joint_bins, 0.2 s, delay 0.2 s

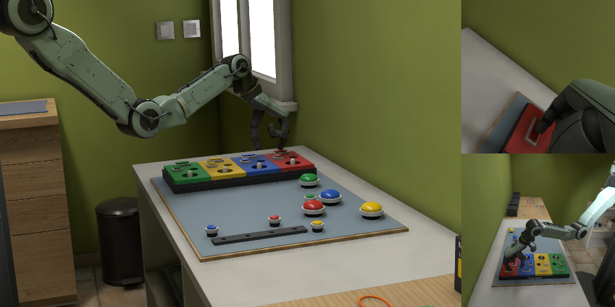R joints -44 39 73 -13 -83 23, 606 480 86, -9 -3 -100, 94 33 -9, 33, tips 19 19 149, 20 90 150, 8 52 89, -13 49 79. Torso joints 611. Base. Camera 678 -1611 572, -9 97 -24, 100 8 -5

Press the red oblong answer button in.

128 128 130 128 126 128 76 128 128 128 128 129 128 128 128 128 128 128 128 128 128 128 128
